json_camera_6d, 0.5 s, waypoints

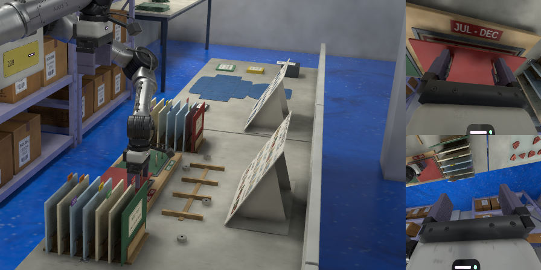R -249 -163 1394, -6 94 33, -20 31 -93, 94. L -208 139 1936, -6 94 33, -19 31 -93, 86. Base. Camera 862, 6 -94 -33
{"right": {"position": [-0.249, -0.163, 1.394], "rotation": [0.977, 0.123, -0.172, -0.203, 0.313, -0.928], "gripper": 0.094}, "left": {"position": [-0.208, 0.139, 1.936], "rotation": [0.980, 0.117, -0.158, -0.187, 0.312, -0.931], "gripper": 0.086}, "base": [0.000, 0.000, 0.000]}

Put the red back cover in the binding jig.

{"right": {"position": [-0.249, -0.163, 1.394], "rotation": [0.977, 0.123, -0.172, -0.203, 0.313, -0.928], "gripper": 0.094}, "left": {"position": [-0.210, 0.159, 1.942], "rotation": [0.979, 0.140, -0.150, -0.185, 0.283, -0.941], "gripper": 0.076}, "base": [0.000, 0.000, 0.000]}
